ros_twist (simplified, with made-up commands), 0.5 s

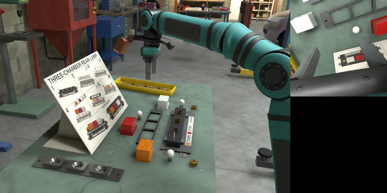R 375 -654 203, -1 -1 -100, 48 88 -1, 76. Camera 604 386 546, -18 -90 -39, -98 18 3

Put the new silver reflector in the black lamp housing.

twist: {linear: {x: 0.073, y: 0.225, z: 0.047}, angular: {x: 0.01, y: 0.01, z: 0.04}}
gripper: {position: 0.076}
